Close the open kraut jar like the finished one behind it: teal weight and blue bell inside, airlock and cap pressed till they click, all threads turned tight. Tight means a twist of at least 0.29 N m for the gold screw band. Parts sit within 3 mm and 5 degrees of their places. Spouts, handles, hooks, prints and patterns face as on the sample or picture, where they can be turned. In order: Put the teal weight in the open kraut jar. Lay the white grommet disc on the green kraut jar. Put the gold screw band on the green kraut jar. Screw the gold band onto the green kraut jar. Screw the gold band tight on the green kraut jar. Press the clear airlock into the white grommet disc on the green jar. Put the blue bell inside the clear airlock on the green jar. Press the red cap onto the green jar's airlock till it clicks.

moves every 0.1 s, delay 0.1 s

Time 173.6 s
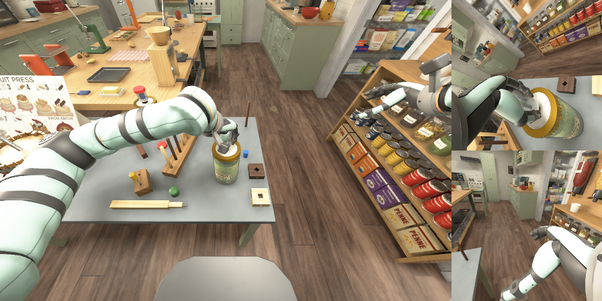C550 R583555334451577542565500576081t513479596i518600597m503601598e619577257 L496586328499600503439502421027t515482604i521444605m504439604e410562301 E500542

L497499500t500476493i498510498m500513497
L497498500t500477493
Lt500478494i498509498m501512497
Lm501512496
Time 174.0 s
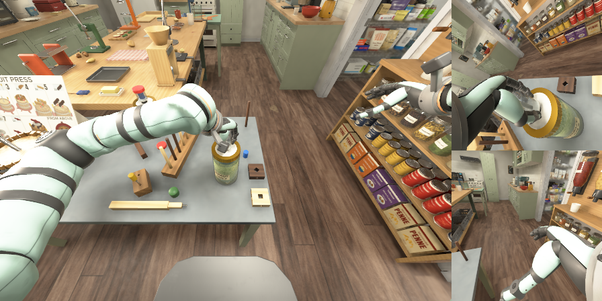C550 R582555333451577542565500576081t513479596i518600597m503601598e619576256 L496585327499600502439502421028t515482604i521443605m504439605e410561300 E500542

Lt500479494
hold
Lt500484496i498507498m501509497
Lt500495499i499502499m500503499
Lt500501500i500499500m500499500
Lt500501500i500499500m500499500
Lt499502500i500499500m500498500
Lt499502500i500498500m500498500
L499499499t499505500i500493500m500494500
Lt498509500i499486500m500490500
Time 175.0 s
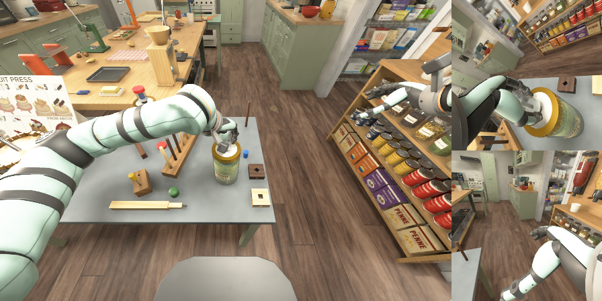C550 R582555333451577542565500576081t513479596i518600597m503601598e619576255 L495585327499600502439501421034t515485604i522440605m504437606e410561300 E500542

Lt498507500i498489500m501493500
Li499494500
Lt499501500i499499500
hold
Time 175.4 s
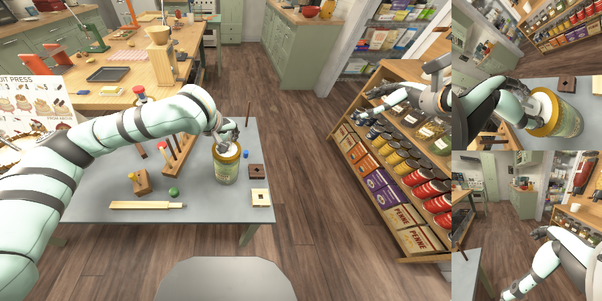C550 R583555333451577542565500576081t513479596i518600597m503601598e619576255 L496585327499600502439501421052t513493604i520428606m505429606e410561300 E500542

Li500501500
L499495499
L499489499
L499483498
L499479498e502490503
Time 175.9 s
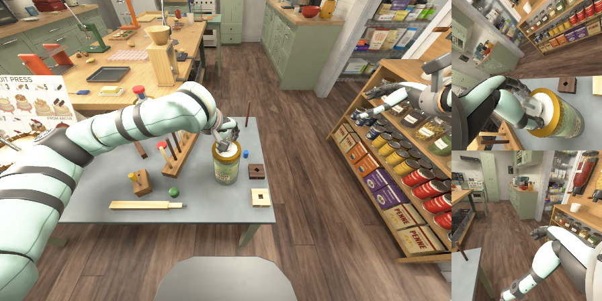C550 R583555333451577542565500576081t513479596i518600597m503601598e619576255 L496582327499600502439501421051t513493604i520429606m505429606e410558301 E500542

L499477499
L499478499
L499482499
L499488499
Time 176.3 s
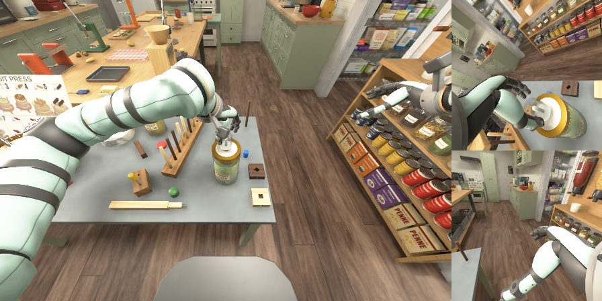C551 R583555333451577542565500576081t513479596i518600597m503601598e619576255 L496573327499600502439501421051t513493604i520429606m505429606e411552302 E500542

L499493499
hold
hold
hold
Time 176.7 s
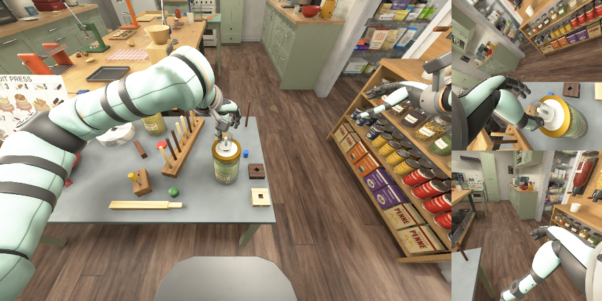C551 R583555333451577542565500576081t513479596i518600597m503601598e619576255 L496571327499600502439501421051t513493604i520429606m505429606e411551302 E500542

Ri499499500m500499501
Rt501502502i498497502m500487502
Rt500505504i496493504m500455495
Rt502509506i496491506m501441476
Rt501509505i497491505m502451464
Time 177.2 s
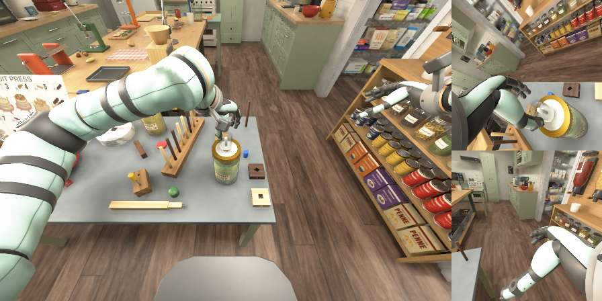C551 R583555333451577542565500576081t513483600i515595601m503561595e619576255 L496571327499600502439501421051t513493604i520429606m505429606e411551302 E500542

Rm502476472
Rt498504501
Rm500498494
Rt499500500m500500495
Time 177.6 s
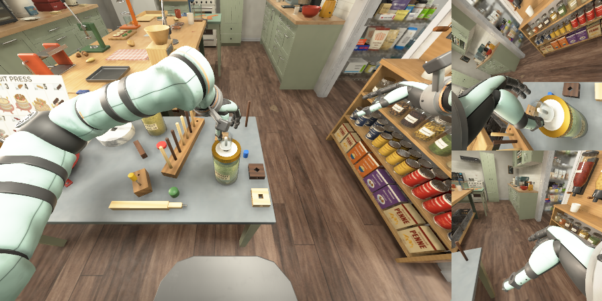C551 R583555333451577542565500576061t513490603i513589604m505537566e619576255 L496571327499600502439501421051t513493604i520429606m505429606e411551302 E500542

R496501500t499510501i499495501m500500496 L495498499
R492505501t500516501i499490501 L490497500
R485511503500499500500t500516501i500489501 L482495500500498498500
R478517504500498500500t500514500i500488500 L473494501500495497500
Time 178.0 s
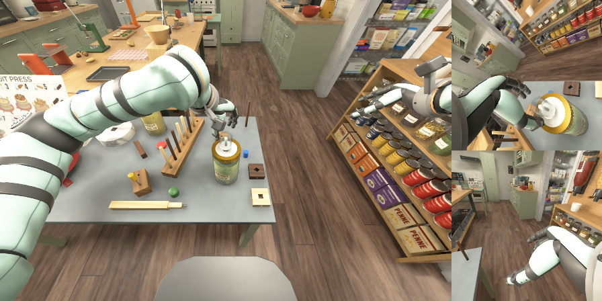C551 R579558334451577541564500577043t513503604i513580605m505537562e618578256 L492570327500600502440502420051t513493604i520429606m505429606e407551300 E500542

R471523507500496500500t500506500i500488500e484521510 L467493501500492495500
R465529509500493500500t500506500i500488500e478528512 L465493501500488493500
R462532510500491500500t500505500i500495500e475531511 L465493502500485491500
R461534510500491500500t500501500i500499500e473530509 L467493502500485491500
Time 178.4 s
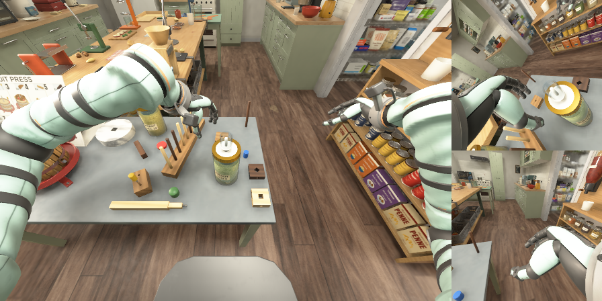C550 R567569337448577537558500581029t513510604i513567605m505537562e613586259 L479568328508600503452507412051t513493604i520429606m505429606e397551295 E500542

R460534511501491500500t501512499i501489499m500500499 L468493501500485491500
R460534511501491500500t500500501i500498500m500499500 L468493500500485491500e475503478
R460535510500491500500t501509499i501490499m500500499 L468493501500485491500
R461535511500491500500t500497500i500504500m500500501 L468493501500484491500
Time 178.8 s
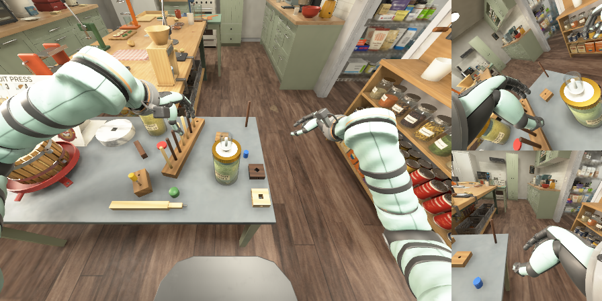C550 R550585342443577530546500589021t513516604i513562605m505536562e601598262 L466566329522597507475512404051t513493604i520429606m505429606e384552286 E500542

R461535511500491500500t500498500 L468494501500484491500
R461535511500491500500 L468494501500485491500
R462534511500491501500 L468494501500485491500
R463533511500491501500 L469494500500485491500
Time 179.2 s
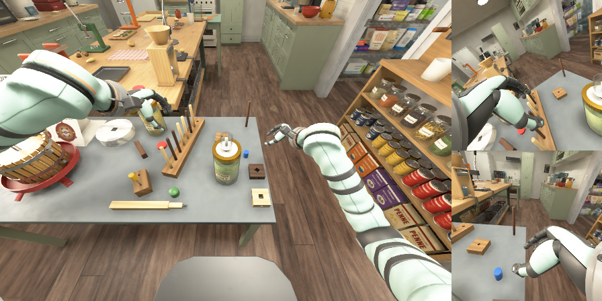C550 R532602348440577521534500594023t513514604i513565605m505537563e590606264 L452563330533593513500514401051t513493604i520429606m505429606e374550274 E500542

R468531509500493500500 L469493500500485491500
R476528507500495500500 L469493501500484491500
R485524504 L469493501500484491500e489492474
R493518501501499500500 L470494500500485491500
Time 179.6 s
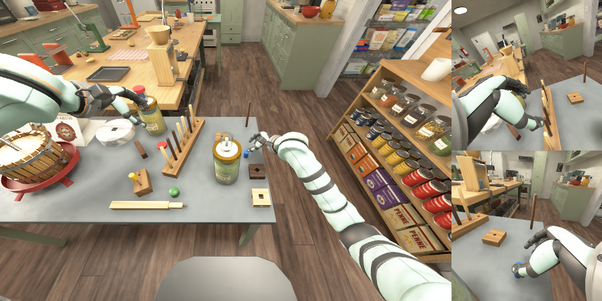C550 R518617352438577515524500597024t513514605i513565605m505537563e581610265 L437560332543587523528511405051t513493604i520429606m505429606e365545257 E500542

R499511500 L470494500500485491500
L470493500500484492500
R501499499 L469493500500484492500
L467493501500485491500
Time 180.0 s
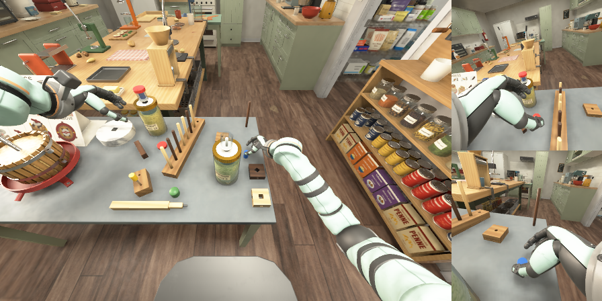C550 R518620352438577515523500597024t513514605i513565605m505537563e580611264 L423558333548581534551506414051t513493604i520429606m505429606e362537245 E500542

L468494501500488492500e500481475
L470493500500491495500e497505485
L474495499500494497500e495521493
L480496500500497499500
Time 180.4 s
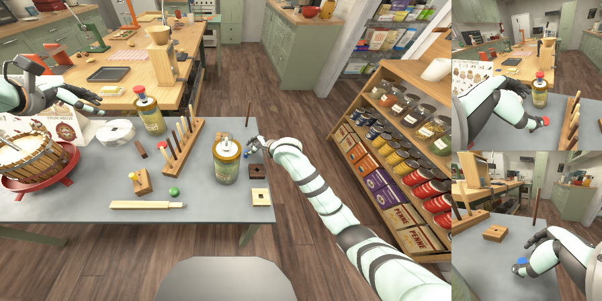C550 R518620352438577515523500597024t513514605i513565605m505537563e580611264 L410556334550576541563500422051t513493604i520429606m505429606e361536237 E500542

L488496499
hold
hold
hold
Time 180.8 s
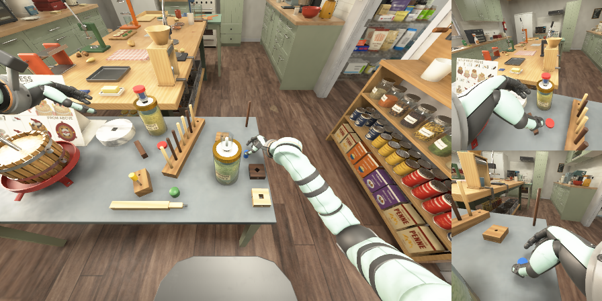C550 R518620352438577515523500597024t513514605i513565605m505537563e580611264 L407555334550576541564500423051t513493604i520429606m505429606e361539236 E500542

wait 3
L502499498
L503499498
hold
L501498499
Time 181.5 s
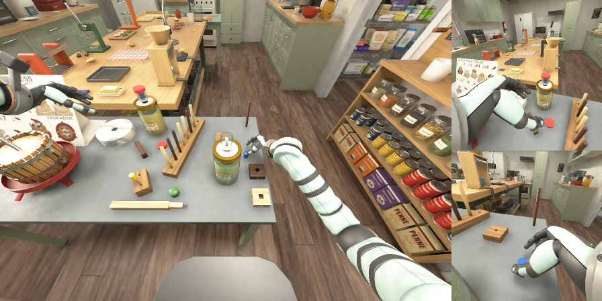C550 R518620352438577515523500597024t513514605i513565605m505537563e580611264 L407555334549577541564500423051t513493604i520429606m505429606e361539236 E500542

hold
R501499499t500501500i500498500
R502504499500500501500t500506499i500496500m500500499
R502510499t500501500i500499500
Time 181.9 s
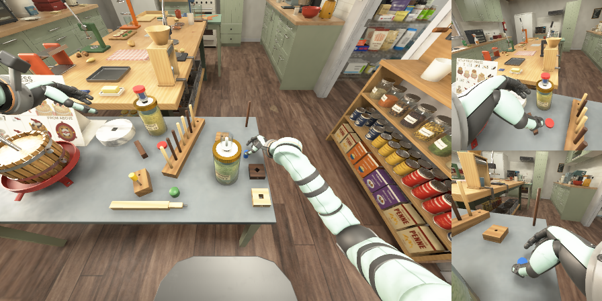C550 R518620352438577515523500597023t513514605i513564605m505537563e580611264 L407555334549577541564500423051t513493604i520429606m505429606e361538236 E500542

R502511498t500507499i500495500
R502510498t500498500i500501500
R501506499m500500501
hold
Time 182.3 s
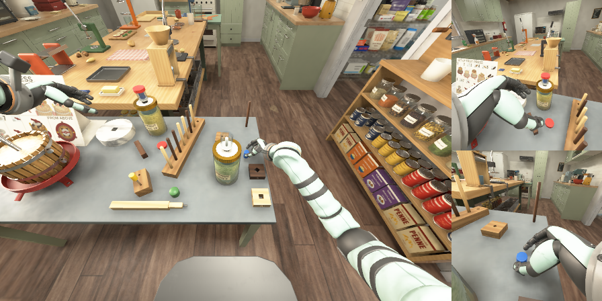C550 R519625352437576515523500597018t513518604i513561605m505537562e580612262 L407555334549577541564500423051t513493604i520429606m505429606e361538236 E500542

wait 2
Rt500502500i500499500
Rt500504500i500496500
hold
Rt500504500
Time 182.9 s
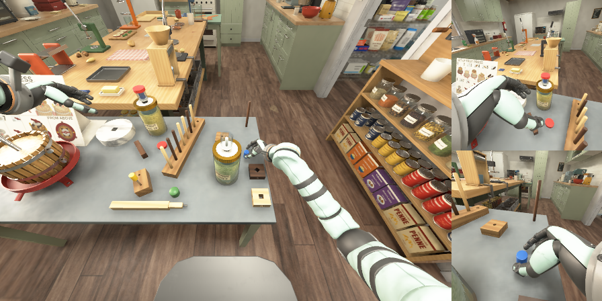C550 R518625352437576515523500597018t513518604i513561605m505537563e580612262 L407555334549577541564500423051t513493604i520429606m505429606e361538236 E500542

Rt500503500i500496500
Rt500503500
Rt500503500i500497500
Rt500503500i500497500
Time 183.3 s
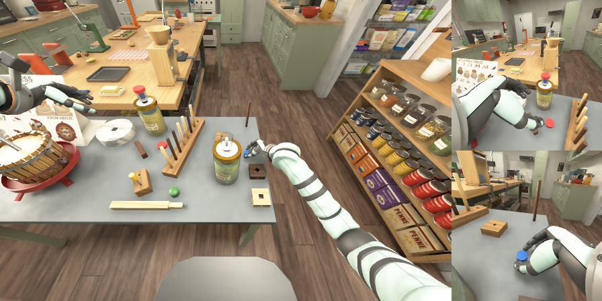C550 R518625352437576515523500597014t513521604i513558605m505537563e580612262 L407555334549577541564500423051t513493604i520429606m505429606e361538236 E500542

Rt500503500i500497500
Rt500503500i500496500
Rt500501500i500499500
Rt500504499i500496499m500500498
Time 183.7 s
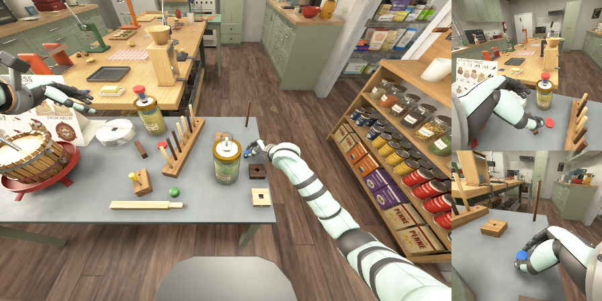C550 R518625352437576515523500597010t513523604i513555605m505537563e580612262 L407555334549577541564500423051t513493604i520429606m505429606e361538236 E500542

Rt501509498i501492498m500500497
Rt500510497i501491497
Rt500511497i501490497m500500497
Ri501490497m500500497
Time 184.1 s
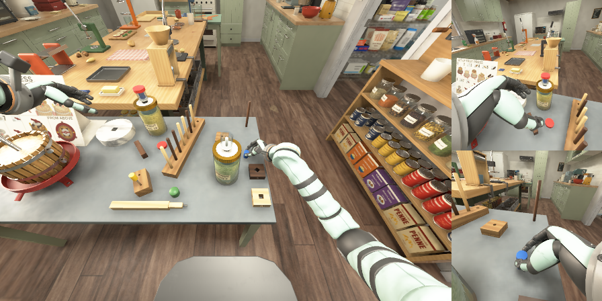C550 R518625352437576515523500597009t513524604i513554605m505537560e580612262 L407555334549577541564500423051t513493604i520429606m505429606e361538236 E500542

hold
Rm500500497
hold
hold
R501494499t501510497m500500498
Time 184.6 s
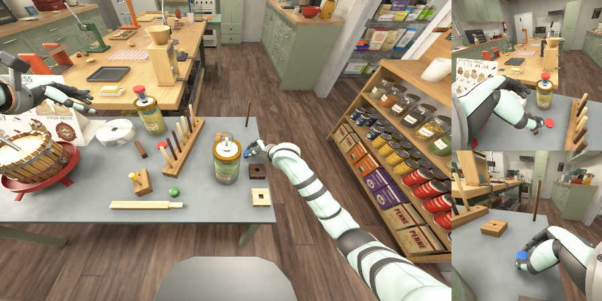C550 R518625352437576515523500597008t512525604i513554605m505537556e580612262 L407555334549577541564500423051t513493604i520429606m505429606e361538236 E500542

R501487499
R501479499
R501472499500499500500m500501498
R500463499500496500500
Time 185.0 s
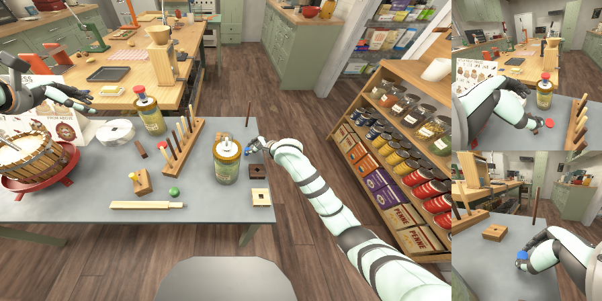C550 R518619352437576515523500597008t512525604i513554605m506537554e580611263 L407555334549577541564500423051t513493604i520429606m505429606e361538236 E500542

R499456499500493500500
R498452497500491500500
R496450493500490501500
R492451489500490501500
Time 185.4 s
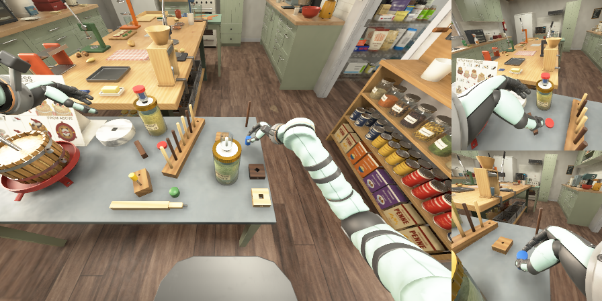C550 R517600351436577508513500599009t512525604i513554605m506538553e583604272 L407555334549577541564500423051t513493604i520429606m505429606e361538236 E500542

R488452486500489500500
R485454483500489500500
R483457480500489500500
R481459477500489500500
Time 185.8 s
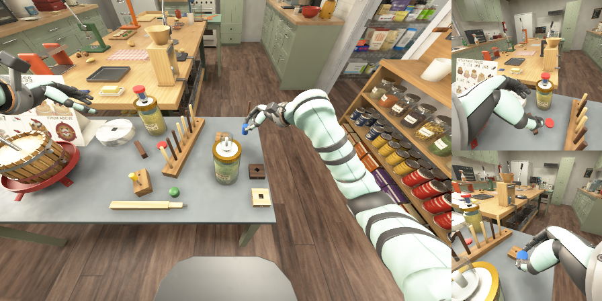C550 R510578343436577497495500600009t512525604i513554605m506538553e586591284 L407555334549577541564500423051t513493604i520429606m505429606e361538236 E500542

R479461475499490501500e493477520
R479464475499491501500
R479468476500491500500
R483479479500492500500
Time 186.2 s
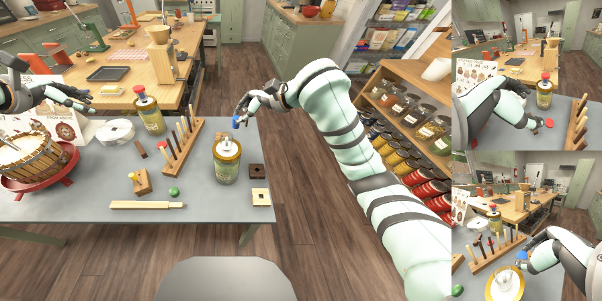C550 R501562332437577488481500598009t512525604i513554605m506538553e583579292 L407555334549577541564500423051t513493604i520429606m505429606e361538236 E500542

R487493484500494501500
R493503490
R498508496500499500500
R501506498
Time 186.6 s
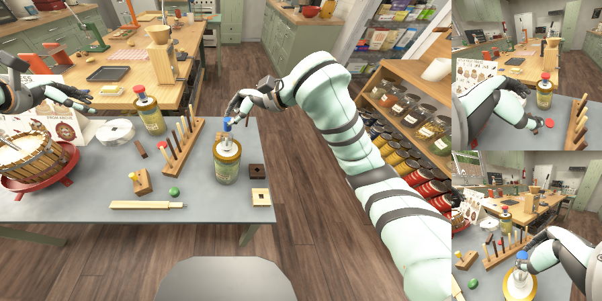C550 R497562328437576484476500597009t512525604i513554605m506538553e582579293 L407555334550577541564500423051t513493604i520429606m505429606e361538236 E500542

hold
hold
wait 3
R502499500
hold
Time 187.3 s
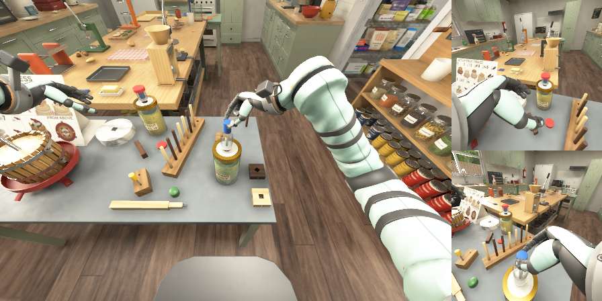C550 R497563328438577484475500597009t512525604i513554605m506538553e582580292 L407555334550577541564500423051t513493604i520429606m505429606e361538236 E500542

hold
hold
R501497498499500499500
R500497498498500497500
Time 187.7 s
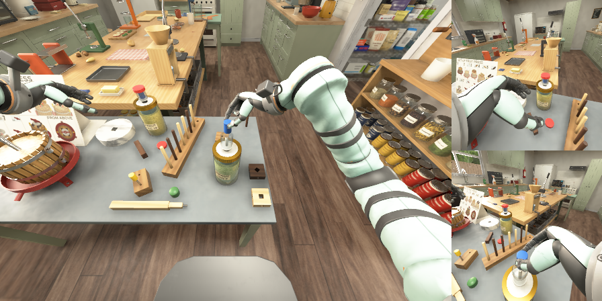C550 R497564328438577484475501597009t512525604i513554605m506538553e582580292 L407555334549577541564500423051t513493604i520429606m505429606e361538236 E500542

R500497498498500496500
R500496497497500495500e497488506
R500496497497500495500
R500496498
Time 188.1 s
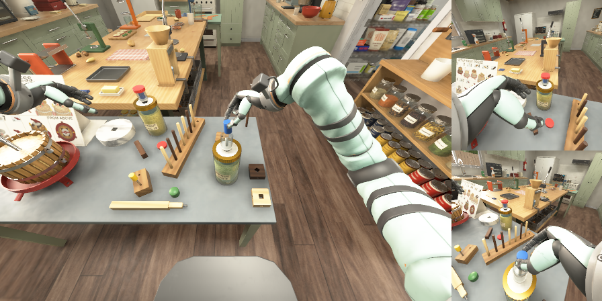C550 R497563327443580481476506597009t512525604i513554605m506538553e582576294 L407555334549577541564500423051t513493604i520429606m505429606e361539236 E500542

R501497499499500498500
R501498499
hold
hold
